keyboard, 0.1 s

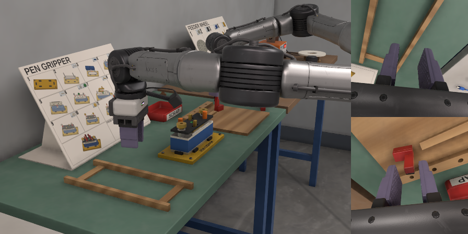R 148 435 1567, 0 100 0, -68 0 -73, 28. L -101 379 962, 0 100 0, -22 0 -98, 31. Base. Camera 518, 0 32 95, 100 0 0

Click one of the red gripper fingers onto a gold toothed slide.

R> f10
